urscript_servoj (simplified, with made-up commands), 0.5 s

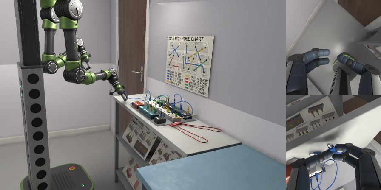R joints -25 -3 93 -36 -88 -28, 530 -111 878, 62 8 -78, 29 90 33, 0, tips 0 -10 129, 12 12 132, -12 4 129. L joints 26 -14 140 27 -109 100, 358 341 1058, 11 33 -94, 48 -84 -24, 16, tips 0 17 130, 12 -16 131, -12 -16 130. Torso joints 744. Base. Camera -301 -1566 1334, 54 80 -24, 83 -55 3
right: servoj([-0.4380, -0.0442, 1.6259, -0.6263, -1.5334, -0.4952])
right: rq_move(254)
right: set_thumb([0.000, -0.010, 0.129])
right: set_index([0.012, 0.012, 0.132])
right: set_middle([-0.012, 0.004, 0.129])
left: servoj([0.4499, -0.2478, 2.4518, 0.4741, -1.9096, 1.7492])
left: rq_move(223)
left: set_thumb([0.000, 0.017, 0.130])
left: set_index([0.012, -0.016, 0.131])
left: set_middle([-0.012, -0.016, 0.130])
set_torso([0.744])
set_base([0.000, 0.000, 0.0000])

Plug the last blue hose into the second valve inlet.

right: servoj([-0.4678, -0.0303, 1.7940, -0.6477, -1.6050, -0.6078])
right: rq_move(255)
right: set_thumb([0.000, -0.008, 0.128])
right: set_index([0.012, 0.004, 0.127])
left: rq_move(222)
left: set_thumb([0.000, 0.018, 0.130])
left: set_middle([-0.012, -0.015, 0.131])
set_base([0.000, 0.000, 0.0001])
